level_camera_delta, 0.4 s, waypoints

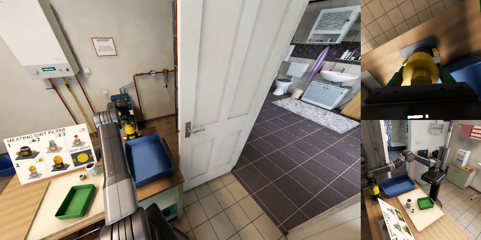R -425 647 788, 1 100 -1, 100 0 7, 79. Base. Camera 778, 0 58 81, 100 0 0

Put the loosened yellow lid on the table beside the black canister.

R471425470501500500488 B500500500
